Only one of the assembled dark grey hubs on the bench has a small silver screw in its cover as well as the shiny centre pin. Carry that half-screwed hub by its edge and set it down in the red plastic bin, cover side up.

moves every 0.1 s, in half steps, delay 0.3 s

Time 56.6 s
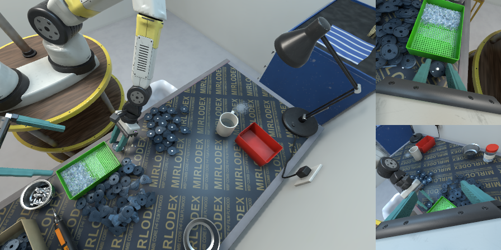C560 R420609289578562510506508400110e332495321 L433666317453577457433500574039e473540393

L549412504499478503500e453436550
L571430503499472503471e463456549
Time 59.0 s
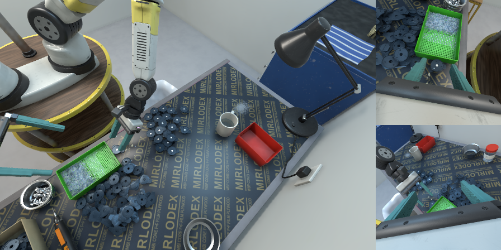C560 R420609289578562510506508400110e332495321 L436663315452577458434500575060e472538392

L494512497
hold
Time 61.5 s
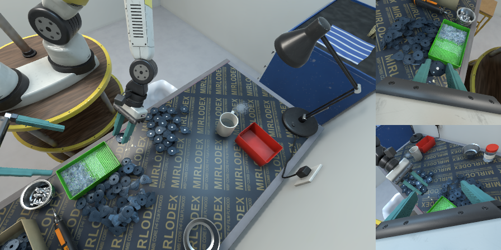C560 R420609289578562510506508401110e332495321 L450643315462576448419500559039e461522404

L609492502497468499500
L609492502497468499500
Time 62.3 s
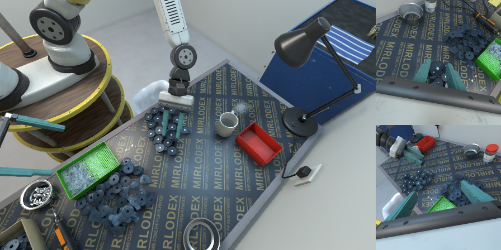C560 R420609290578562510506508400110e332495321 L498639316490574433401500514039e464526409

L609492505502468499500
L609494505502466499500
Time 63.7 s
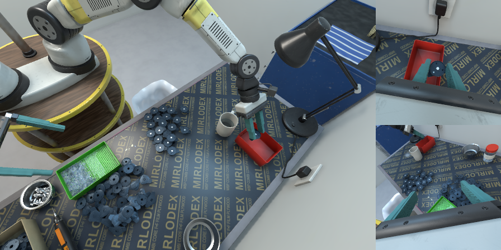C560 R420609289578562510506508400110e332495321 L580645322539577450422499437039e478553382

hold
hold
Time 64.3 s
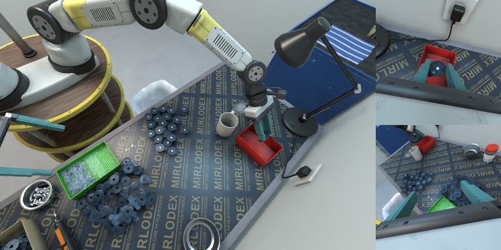C560 R420609289578562510506508400110e332495321 L586647322543577453426500433039e479559379

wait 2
L502514496
L507534492500502500500
L508554486500504500500
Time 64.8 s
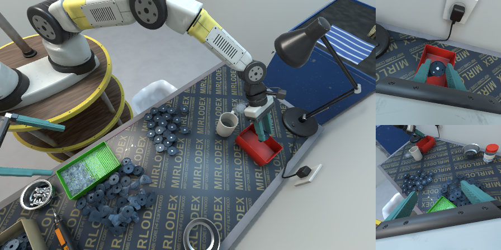C560 R420609289578562510506508400110e332495321 L586647322543577453426500433039e479559379

L509558488499504498500
L507558489499504498500
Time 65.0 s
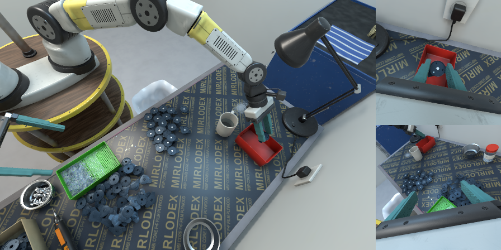C560 R420609290578562510506508400110e332495321 L587649321542577453426500433039e480560378

L505552493499506498500
L501542495
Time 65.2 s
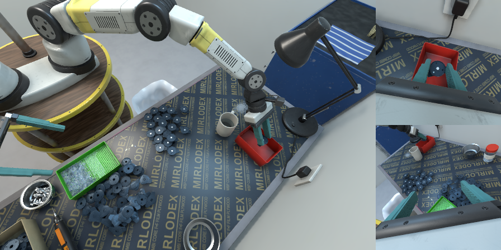C560 R420609289578562510506508400110e332495321 L588655320541577452425500434039e481567377

L500532496
L500522496502502499500
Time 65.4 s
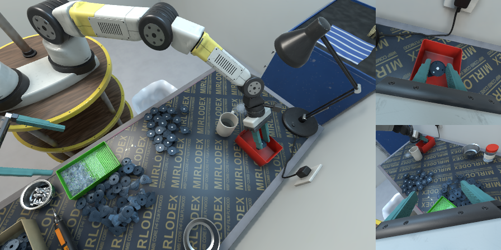C560 R420609289578562510506508400110e332495321 L589663318540577451423500436039e483578377

L499516498
L497506499
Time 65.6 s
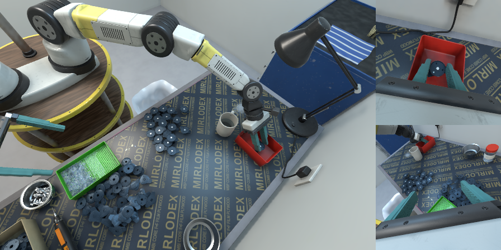C560 R420609290578562510506508400110e332495321 L589667318540577450423500436039e483582376

hold
hold
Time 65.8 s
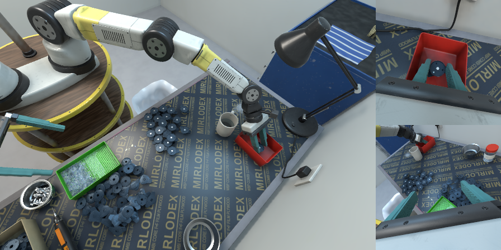C560 R420609290578562510506508400110e332495321 L590669317540577451422500437039e483585376

hold
hold
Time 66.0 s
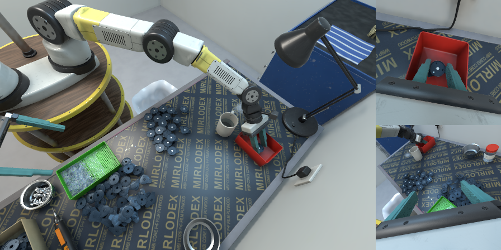C560 R420609290578562510506508400110e332495321 L590670317540577451422500437039e483585376

L497498502500500500514
hold
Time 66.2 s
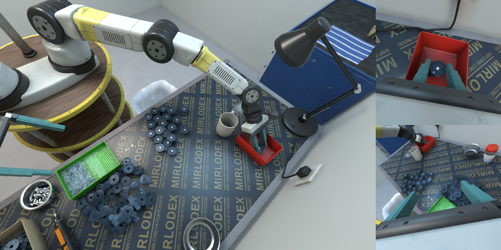C560 R420609290578562510506508400110e332495321 L590670317540577451422500437039e483585376

hold
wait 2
L496496500
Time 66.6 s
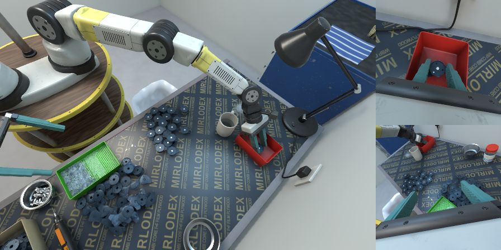C560 R420609289578562510506508400110e332495321 L590670317540577451422500437039e483586376

L494486501
L493470504
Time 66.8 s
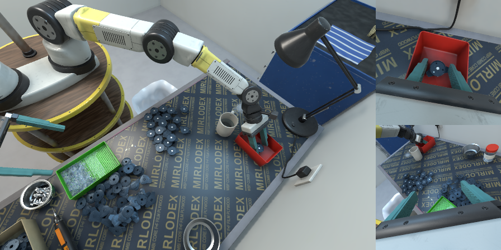C560 R420609289578562510506508400110e332495321 L590670317540577451422500437053e484586376

L491448508
L487428514
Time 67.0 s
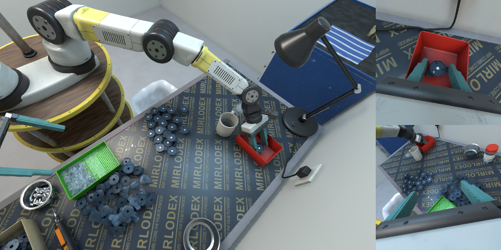C560 R420609290578562510506508400110e332495321 L590670317540577451422500437053e483585376

L482414522496500498500
L476406530494500497500
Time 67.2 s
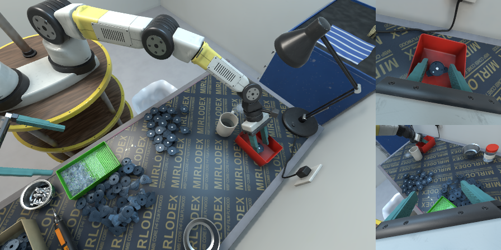C560 R420609290578562510506508400110e332495321 L589664318540577451422500437053e483578377

L470406536493500495500
L467410539492500493500
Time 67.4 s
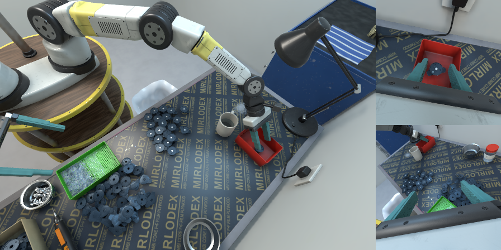C560 R420609289578562510506508400110e332495321 L587655320541576450422500437053e482568379

L468424537492500493500
L471440530493502495500
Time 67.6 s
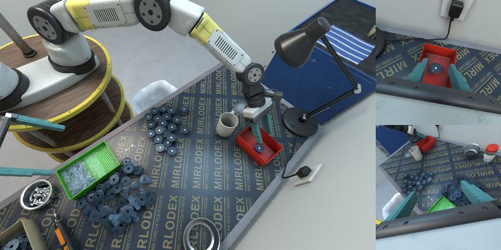C560 R420609290578562510506508400110e332495321 L585645324543574448423500437053e480556385

L480460521494502497500
L490482510497500499500
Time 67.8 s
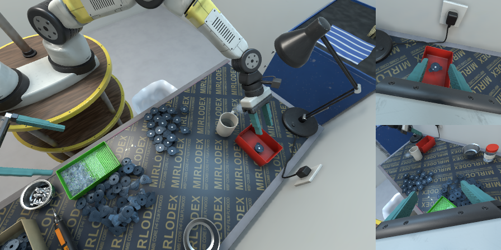C560 R420609290578562510506508400110e332495321 L581636328545571446423500437053e477547392

hold
L497498499
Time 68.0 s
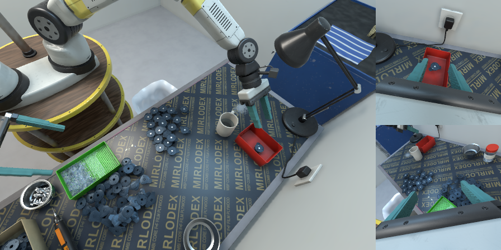C560 R420609290578562510506508400110e332495321 L579632330546569444422500437053e475542396

hold
hold
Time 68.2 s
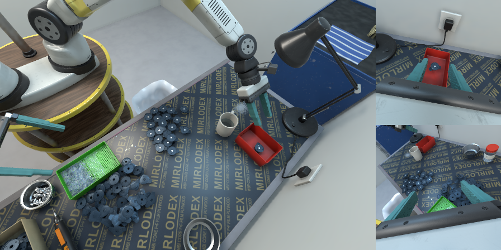C560 R420609290578562510506508400110e332495321 L579632331546569444422500437053e475542397

hold
hold
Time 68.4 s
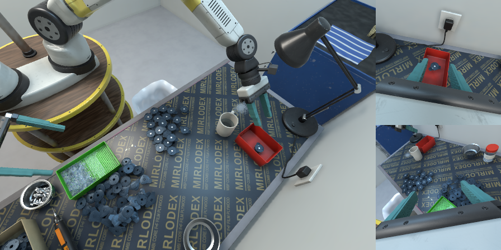C560 R420609290578562510506508400110e332495321 L579632331545569444422500437053e475542396

hold
hold
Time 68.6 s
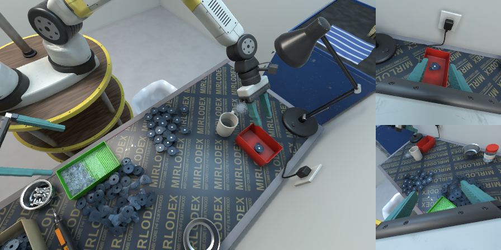C560 R420609290578562510506508400110e332495321 L579631331545569444422500437053e475542396

hold
hold
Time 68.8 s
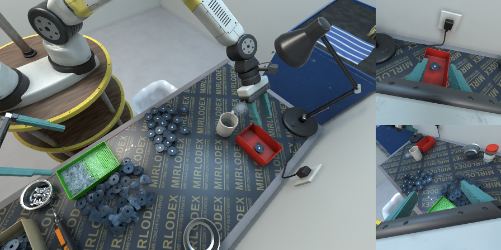C560 R420609290578562510506508400110e332495321 L579632331545569444422500437053e475542396

hold
hold
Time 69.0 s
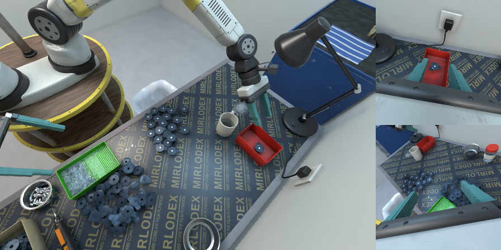C560 R420609290578562510506508400110e332495321 L579632331545569444422500437053e475542396

done
